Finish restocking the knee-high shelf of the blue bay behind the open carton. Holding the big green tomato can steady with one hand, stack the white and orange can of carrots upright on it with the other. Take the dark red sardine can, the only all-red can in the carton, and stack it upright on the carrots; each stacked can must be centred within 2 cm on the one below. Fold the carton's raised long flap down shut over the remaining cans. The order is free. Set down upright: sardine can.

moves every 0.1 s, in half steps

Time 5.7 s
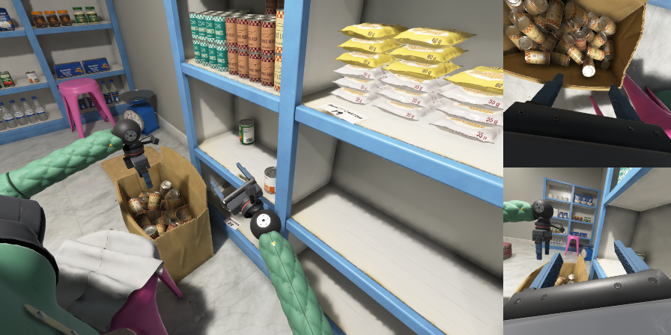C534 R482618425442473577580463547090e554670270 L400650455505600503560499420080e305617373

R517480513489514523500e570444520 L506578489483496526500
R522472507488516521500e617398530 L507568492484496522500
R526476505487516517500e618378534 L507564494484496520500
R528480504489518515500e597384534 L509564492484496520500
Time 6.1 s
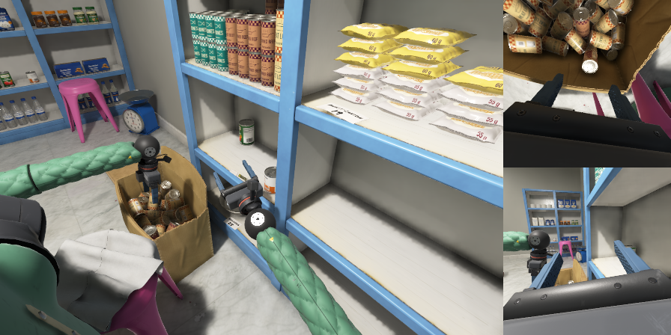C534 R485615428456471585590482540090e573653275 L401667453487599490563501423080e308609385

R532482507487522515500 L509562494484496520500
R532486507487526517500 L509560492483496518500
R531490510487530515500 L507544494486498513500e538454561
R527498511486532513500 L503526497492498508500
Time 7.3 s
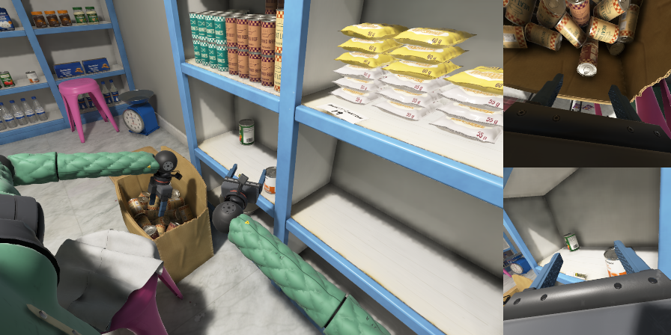C534 R502622435529493595596505471090e571640292 L403684452471592475566500425080e317599400

R512536510486536503500
R512536510486536503500 L500496498
R510536508486536503500
R511536506486536503500
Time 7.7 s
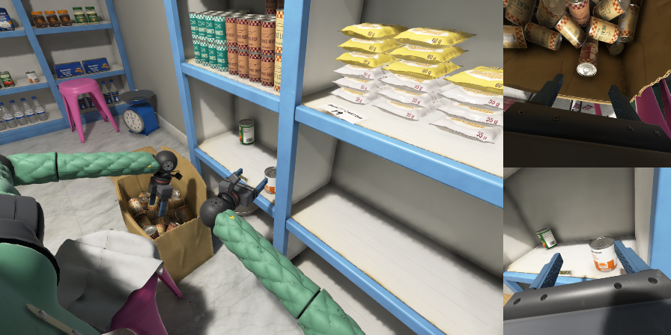C534 R505630438553503585585503447090e559646298 L403684452471592475566500425080e317599400

R510536506489534505500
R510532506491532506500
R507526503491526506500
R504518501493520504500
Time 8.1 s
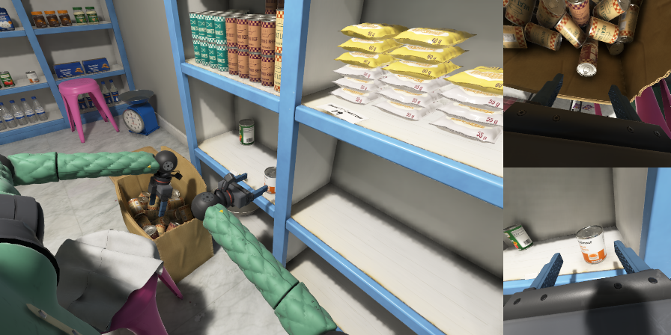C534 R507638439571512570570501429090e547649304 L403684452471592475566500425080e317598400

R504508499496512501500
R502502500
hold
hold
hold
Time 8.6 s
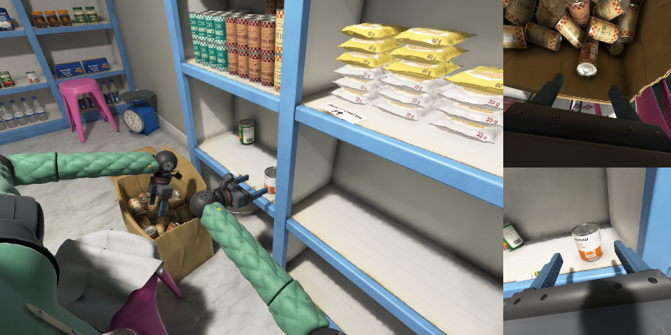C534 R508640439574513566566500425090e544650305 L403684452471592475566500425080e317598400

hold
hold
R500492498 L500492498
hold
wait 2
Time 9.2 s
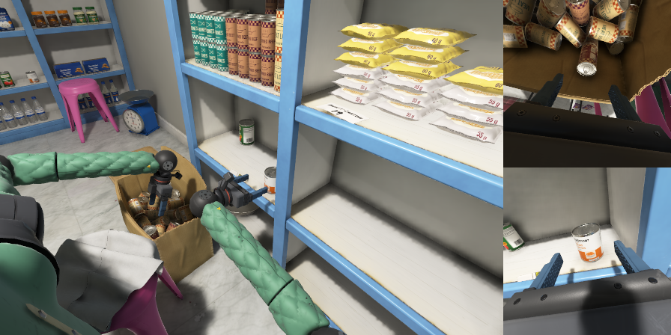C534 R508639439574513566566500425090e544649305 L403684452471592475566500425080e317598400

R510500506 L495508495
R522504518 L490524490
R538510533 L482546483
R551514546 L475562479
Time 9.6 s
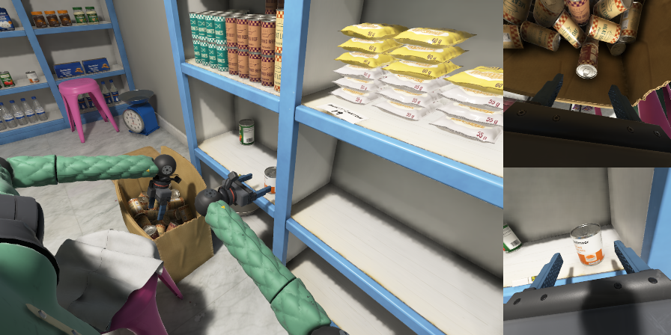C534 R511640442574513566566500425090e545648306 L402688451471592475566500425080e316600398

R556512549 L473574477
R555508547 L470580474
R548504541 L473572477
R543500536 L477562480
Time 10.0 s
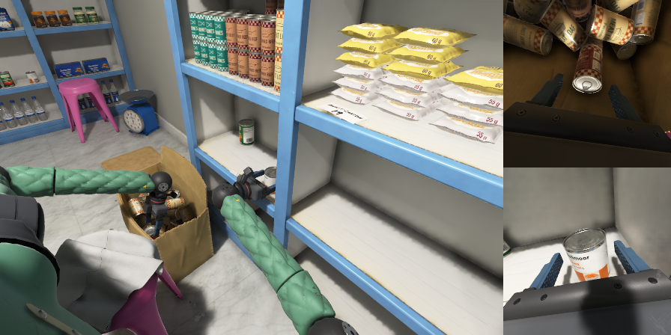C534 R524643454574513566566500425090e546645309 L395706445471592475566500425080e315605395

R527498523 L485542487
R515498511e500488510 L490528490
L494514493
hold
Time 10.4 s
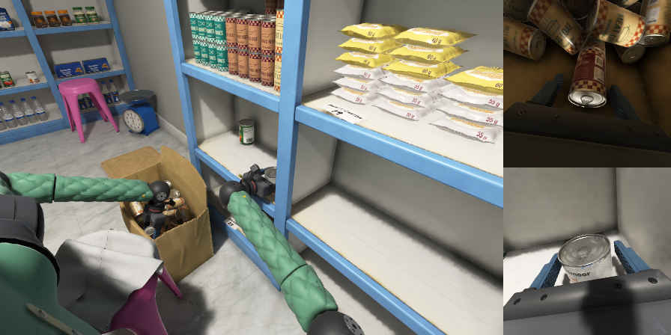C534 R528644457574513566566500425090e547642310 L393714443471592475566500425080e315608393

hold
hold
R500496498500500500467 L498496500500500500463
hold
hold
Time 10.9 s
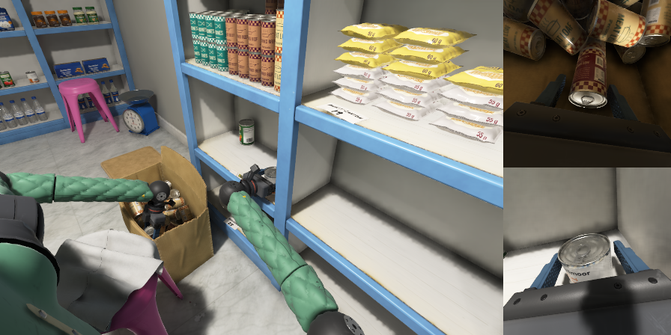C534 R528644457574513566566500425078e546642310 L393714443471592475566500424062e315608393

L500496498
hold
hold
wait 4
R497486497 L502480500
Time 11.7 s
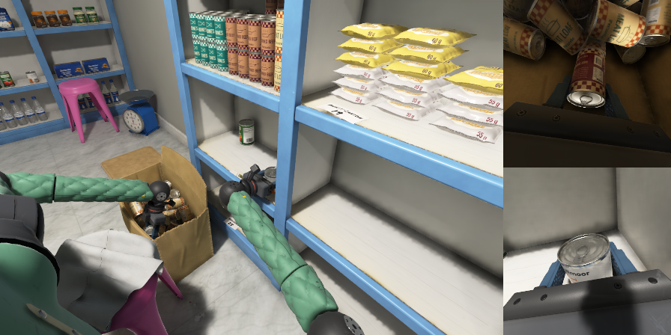C534 R528644457574513566566500425068e546642310 L393714443471592475566500424053e315608393

R494474493 L505462503
R487458486 L508436507e497484505
R477452480 L510416508e497480505
R463458469500498500500 L512400510e497478505
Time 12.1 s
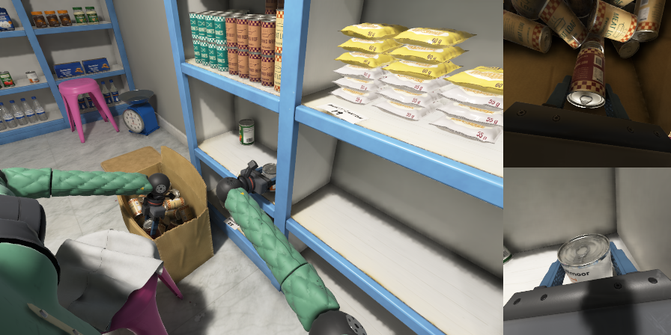C534 R525638455574513566566500425068e547642310 L394703445471592475566500424053e313603393

R448468460500496500500 L517392513
R433482453500486500500 L521394510500498500500
R414488453502476500500 L528396508500494500500
R405494451502468500500 L541398501502490500500
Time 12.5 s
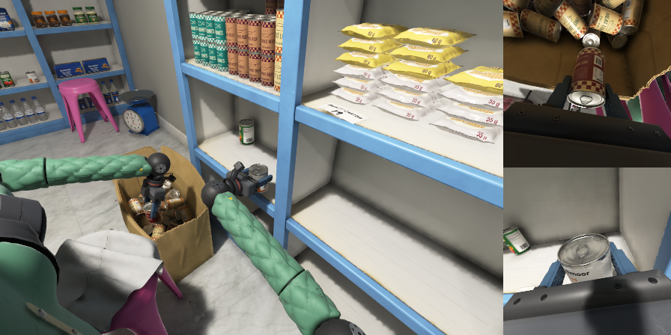C534 R513634447569514571572500431068e549645306 L398683447472593475566500425053e312600393

R402498454500466500500 L554406496502486498500
R405500457500464500500 L565418488503480497500e521452542
R401502458500462500500 L578424481505474495500e527440549
R405502457502462500500 L580428474503472497500e529446547
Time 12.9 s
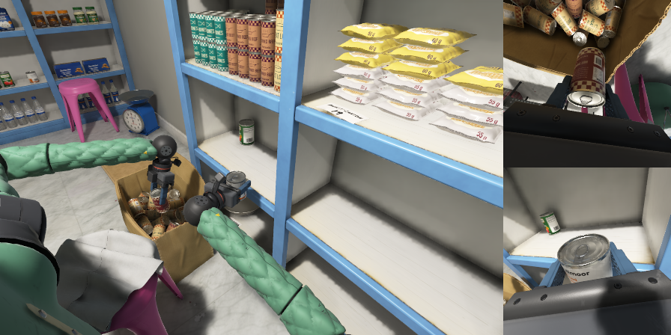C534 R490634437546513588589500454068e553648301 L413663445477594474577501436053e315593400

R405502457502464500500 L578426473502472498500
R418502462500468500500 L574420472500476498500
R436500471500476500500 L567416471498480500500
R459498482500484500500 L561412470496482501500
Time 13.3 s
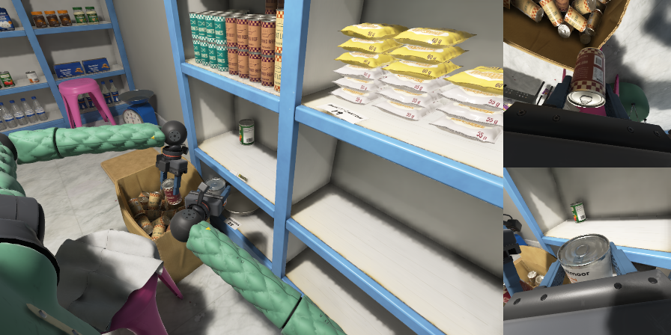C534 R473635429526513596597500474068e555649298 L428648439483594471587500451053e322584408

R477496491500490500500 L559408469494482501500
R493496495 L555406470494484501500
L551404471493486504500
L549404471493488504500
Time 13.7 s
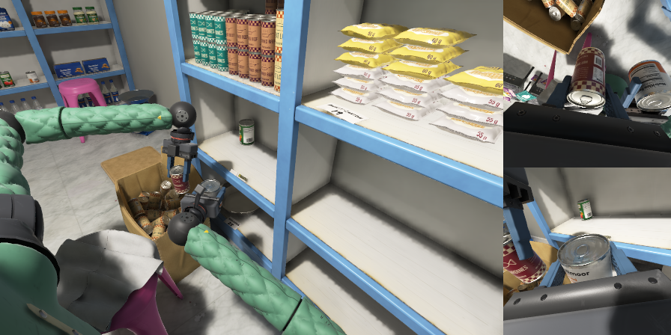C534 R470635428521513597598500479068e556649298 L440628433485592465592500461053e328572415

L549406471492488502500
L549414471492490502500
L549426471492490502500
L553448472494492501500
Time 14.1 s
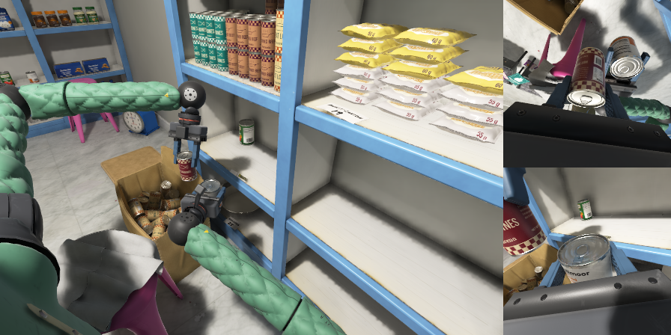C534 R470635428521513597598500479068e556649298 L451611427486590459595500468053e336555421

L558468473
L558490473498498500500
L558502473e562436523
L549506479
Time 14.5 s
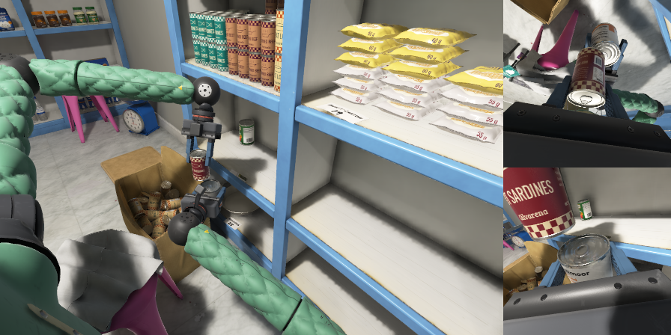C534 R470635428521513597598500478068e556649298 L463608422486589457596500471053e348539425

L537504484
R500494498 L518500490
L505498495
hold
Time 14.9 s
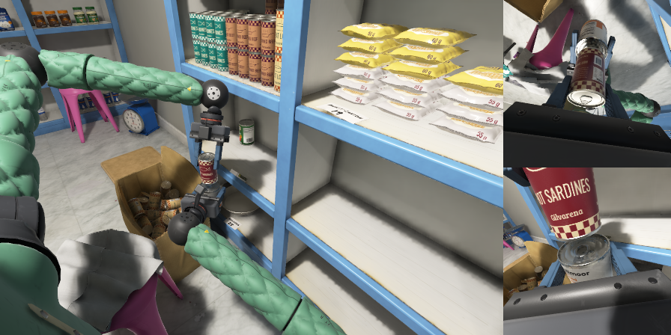C534 R470635428521513597598500479068e556649298 L468609420487589457596500471053e353534427

hold
L500506500
L500518500
L500522498
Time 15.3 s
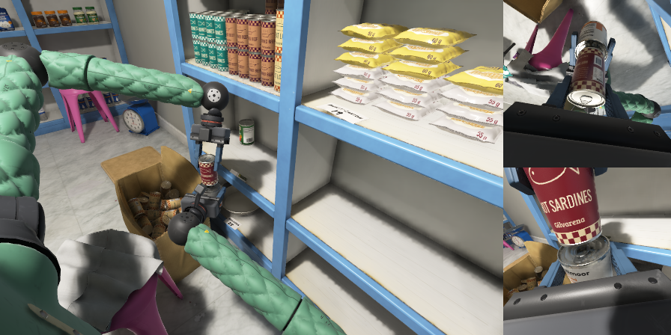C534 R470635428521513597598500478068e556649298 L468611420487589457596500470053e354534427

L500520498
L500510498
hold
hold
L500498498502500500526
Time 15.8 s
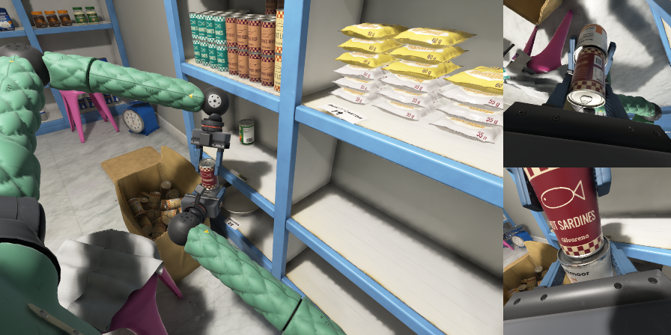C534 R470635428521513597598500479068e556649298 L468615420487589457596500470053e355534428

hold
hold
L500498498500500500500
L500496498
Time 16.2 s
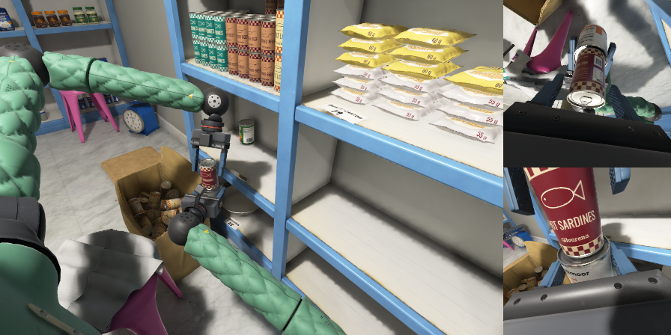C534 R470635428521513597598500479068e556649298 L468615420487589457596500470079e355534428

hold
hold
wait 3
L501482504500500500521
L505468511
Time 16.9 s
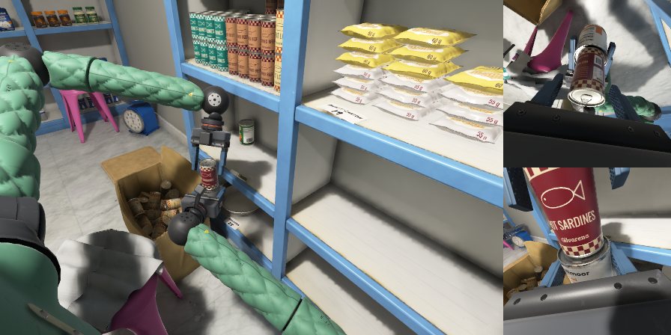C534 R470635428521513597598500479068e556649298 L469613421487589457596500470091e355534428

L507450523502500500500
L504444530504500499500e508490500
L497456533508502498500
L490478537513506495500
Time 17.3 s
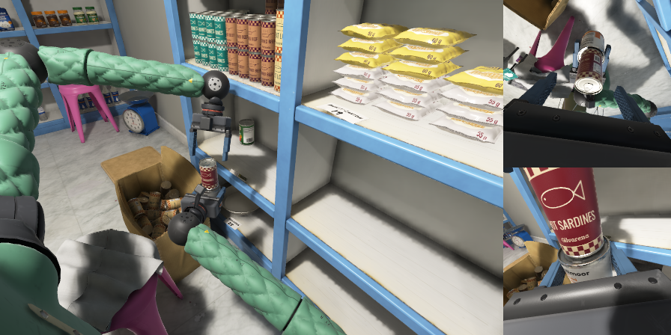C534 R470635428521513597598500479068e556649298 L469604428487591460595500470100e354532427

L481498545521508493500
L473510553527510492500
L466518561530512489500
L465518565534512487500
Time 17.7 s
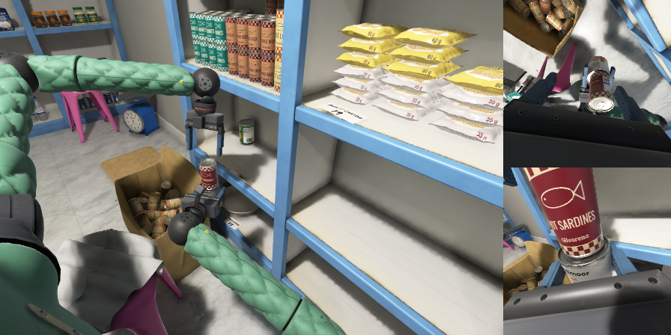C534 R470635428521513597598500479068e556649298 L463607440492598480593500462100e347538425

L465518567535514484500
L467518564533514485500
L467520566533512485500
L468522568533512485500
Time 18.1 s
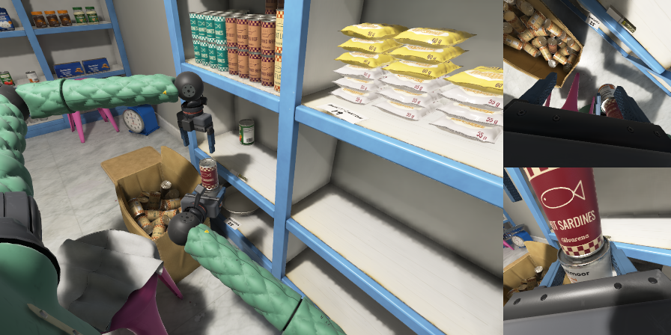C534 R470635428521513597598500479068e556649298 L456612454503600504589499454100e334557420

L472526570533512485500
L473530573533512483500e464602467
L475532575533510481500e463594461
L478538576533510481500e469590460
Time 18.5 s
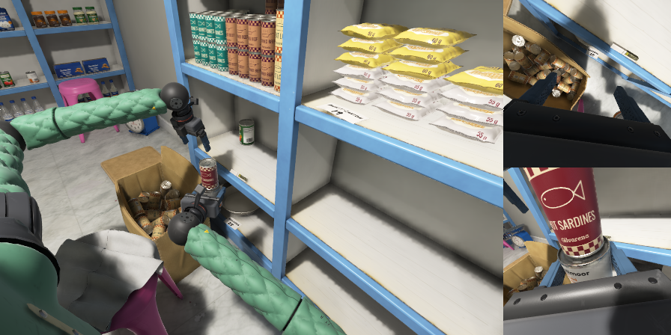C534 R470635428521513597598500479068e556649298 L451619471517595526584500446100e326580412

L481542582532510479500e475590458
L482546586532510479500e477580458
L486548585532510479500
L494548585532510477500
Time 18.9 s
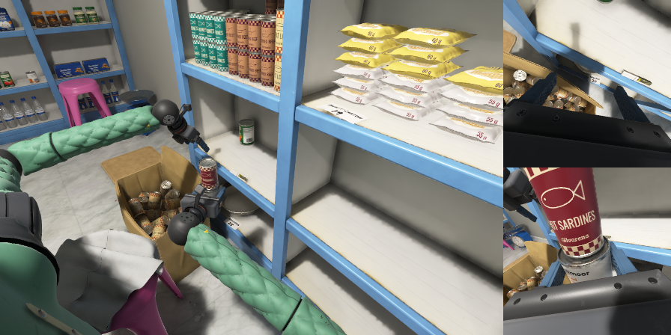C534 R470635428521513597598500479068e556649298 L447630489534583545580500440100e321598403

L506542585530510477500
L514536583529510475500
L526528580531510475500e515528503
L537520578529510475500
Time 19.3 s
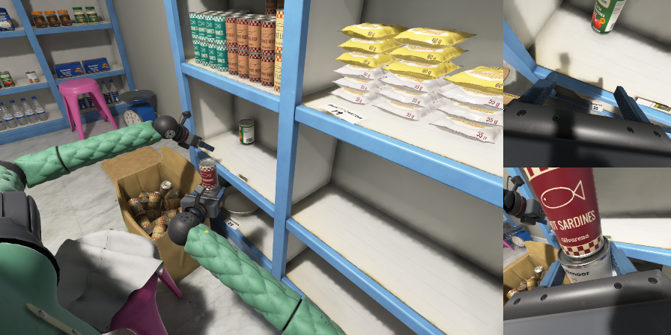C534 R470635428521513597598500479068e556649298 L451638507550565558575500434100e322607401

L548512571527510476500
L553506564525508476500e539510530
L556502559524508476500e546516531
L557494555522508479500e555536527
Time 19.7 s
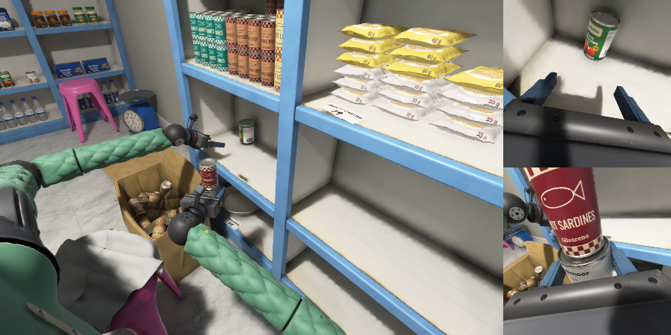C534 R470635428521513597598500478068e556649298 L463640521563545563571500429100e329610406

L561496554520508479500e563552525
L563494554520508477500e569550528
L565494553520508477500e572542529
L552492544517506482500e561522528
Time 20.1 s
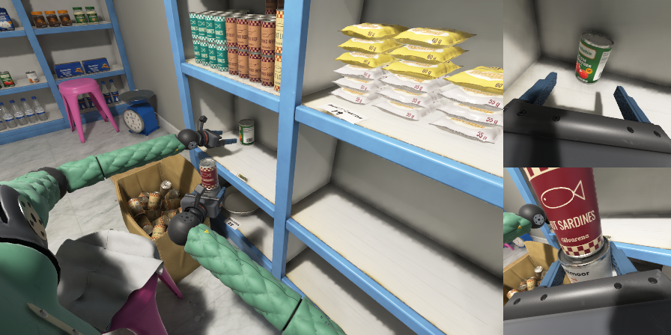C534 R470635428521513597598500478068e556649298 L476641533572526564567500425100e342619411

L535492529512504487500e542506524
L516492515507502492500e524498515
Le510498508
hold
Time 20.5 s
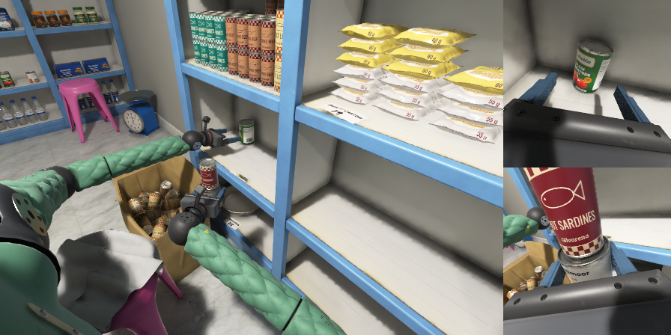C534 R470635428521513597598500479068e556649298 L479640536574520564566500424100e347620414

hold
hold
hold
L499496496
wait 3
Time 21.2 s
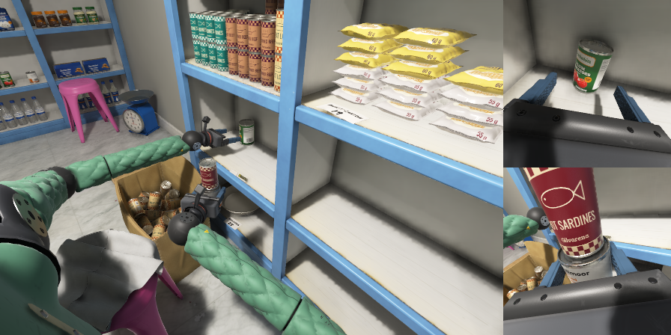C534 R470635428521513597598500479068e556649298 L479640536574520564566500425100e347620414

L513494505502500498500
L528496516
L550498532503500497500
L562496542503500497500e579508536
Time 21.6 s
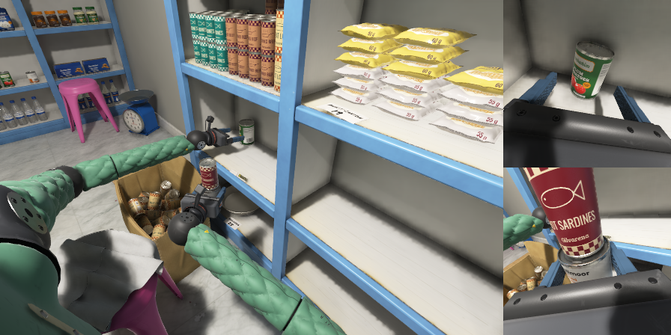C534 R470635428521513597598500478068e556649298 L485641540574518564566500424100e354621417

L565498545502500498500e583494541
L558500541502500498500e571474544
L544496533e556460541
L529496522e542462532
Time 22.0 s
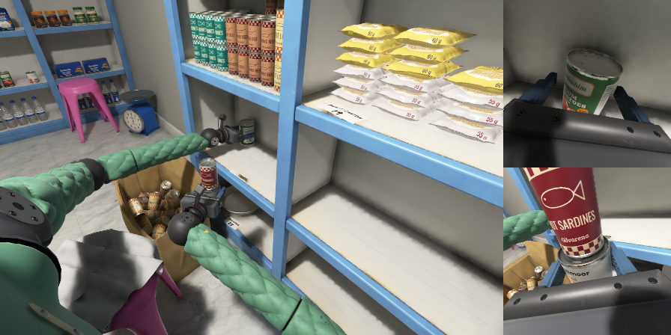C534 R470636428521513597598500479068e556649298 L497642549575516564565500424100e367618425

L516494509e525474519
Le512490510
hold
hold
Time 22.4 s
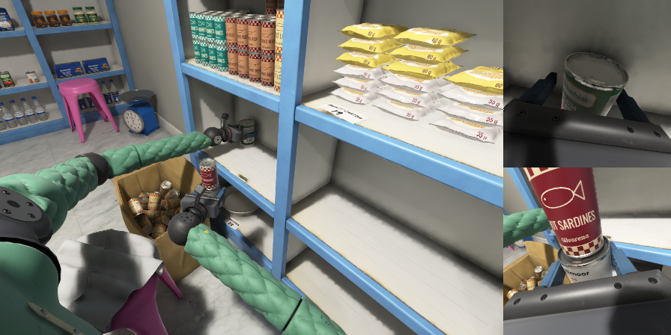C534 R470635428521513597598500478068e556649298 L499642552575516564565500424100e370615427

L503494493500500500463
hold
hold
hold
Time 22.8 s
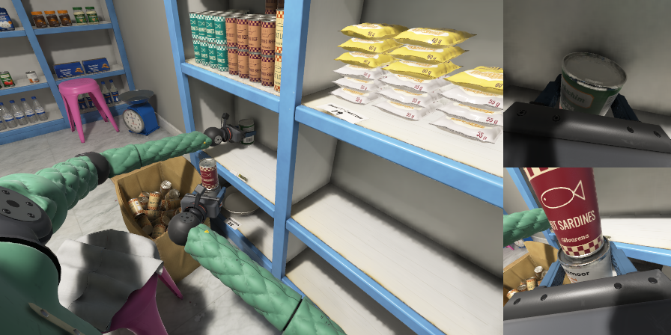C534 R470635428521513597598500478068e556649298 L500642552575516564565500424074e370615427

hold
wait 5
L498484490
L495474487
R502490502 L499468478500502500500
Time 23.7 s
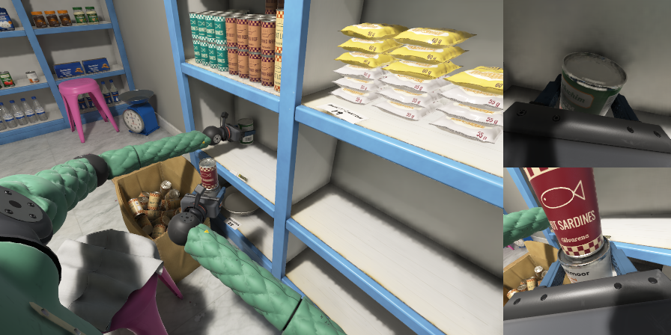C534 R470636428521513597598500479068e556649298 L499641551575517564565500424074e369616426

R510486506 L505468464502506500500
R517476515500502500500 L512474444502510500500
R525470523500504500500 L521484426500516500500e469424517
R531464530502506500500 L523490417500518500500e471390529
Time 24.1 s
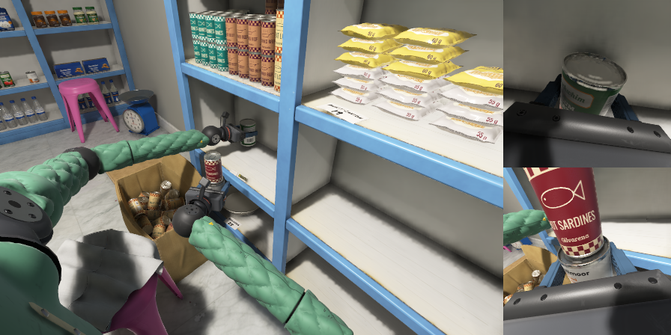C534 R475631432523513596597500476068e557646299 L502637540580516557558500419074e363610427

R535462531 L514490421500518500500e475392524
R536458533500504500500 L518492412500518500500e483418516
R543452540500506500500 L523496397500522500500e486430511
R549446545500506500500 L523494391500524500500
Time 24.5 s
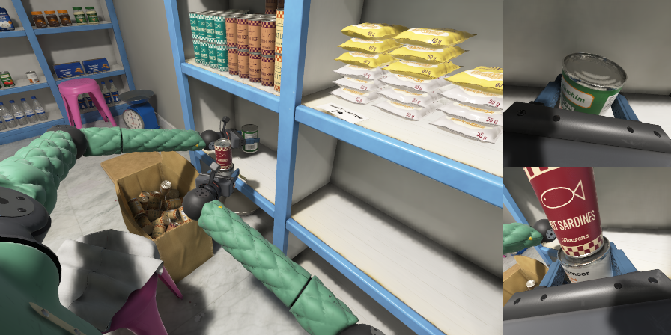C534 R483623441527513595596500473068e558641303 L506637522588516545546500411074e357592430

R553444548500506500500 L528494383500528500500
R551446548502506500500 L528494383500528500500
R551448548502506500500 L528494385500528500500
R551448548500506500500 L527494388502528500500
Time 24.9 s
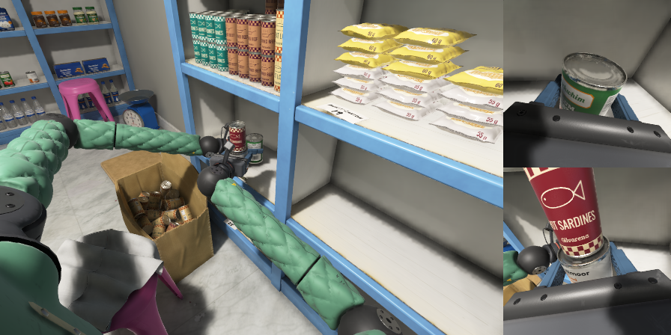C534 R495613452531513594595500469068e560632308 L511637498595517527528500404074e354582430

R551450548500506500500 L529494387502528500500
R551454548502506500500 L528494392500526500500
R552462550502506500500 L524494403500522500500
R550470551500506500500 L519496418502520500500
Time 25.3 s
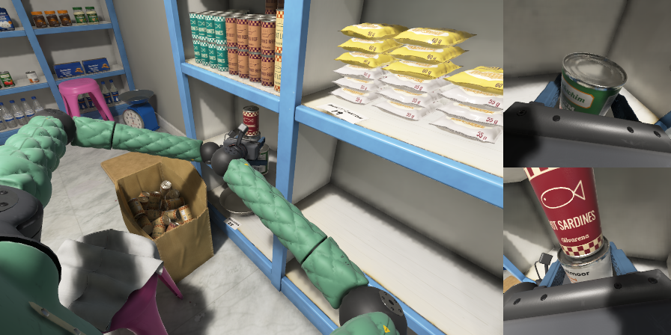C534 R506605463535513593593500464068e561624313 L517637476598517510510500401074e353579430

R543484546500504500500 L513502438502516500500
R535498537 L510508459500510500500
R530516532 L506516478500506500500
R522524526 L503516493
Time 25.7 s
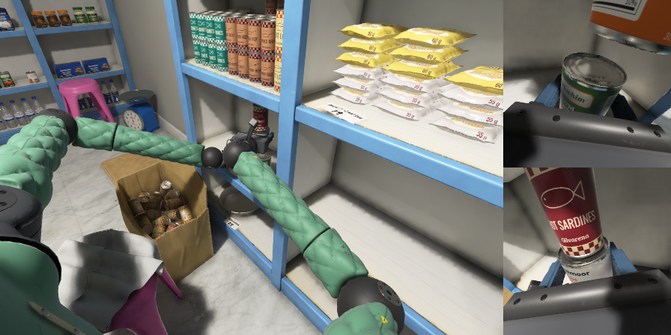C534 R513607472536513592593500463068e560621316 L518641469599517504504500400074e354579430

R514524519 L500508498
R511514512 L500498498
R505504505
L502494498
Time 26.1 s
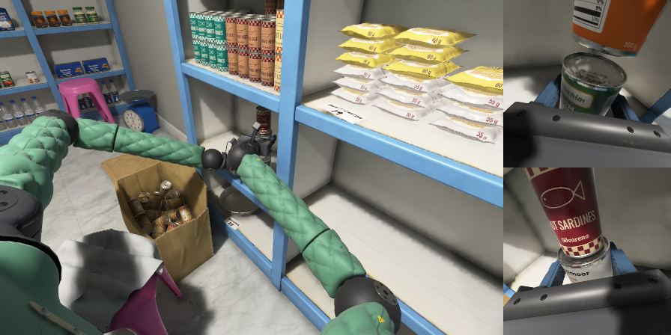C534 R515610475536513592593500463068e559622316 L518642469599517504504500400074e354580430

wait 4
L500494500
hold
hold
R500504498 L502494498
R500516498
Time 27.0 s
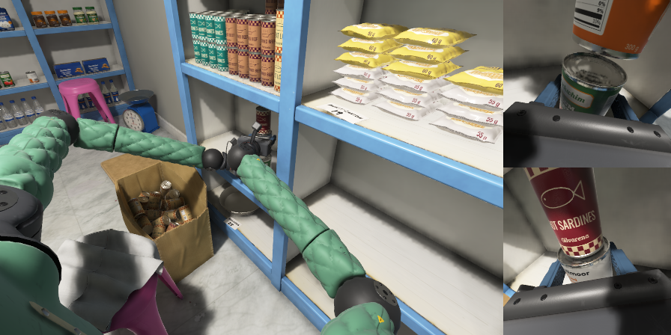C534 R515611475536513592593500463068e558622316 L518642470599517504504500400074e355580431

R500524500
R498520500
R498510500
hold
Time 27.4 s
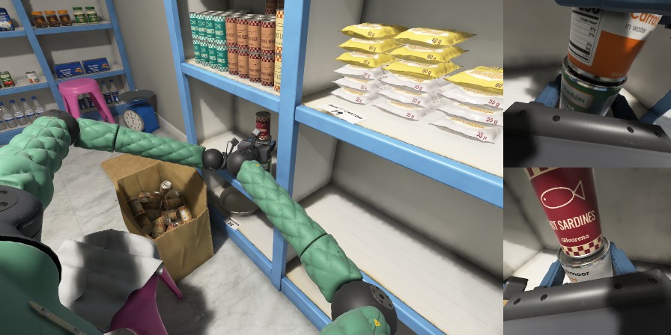C534 R515616475536513592593500463068e557624316 L519642470599517504504500400074e355580431

hold
hold
R499494496500500500527
hold
hold
